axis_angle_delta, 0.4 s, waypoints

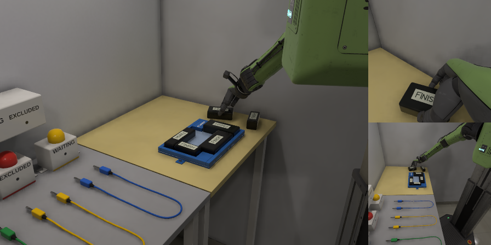R 208 -736 34, 47 -5 -88, -10 -99 1, 35, tips 15 12 124, 15 80 125, 6 44 70, -10 40 62. Base. Camera 231 514 546, 9 -90 -42, -99 -10 1

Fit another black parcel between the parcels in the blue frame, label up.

position: 0.0 0.1 0.5; gripper: 2.0; thumb: 0.0 1.2 -0.1; index: 0.1 -1.1 -0.1; middle: 0.0 0.0 -0.5; ring: 0.0 0.1 -0.5
base: 0.0 0.0 0.0
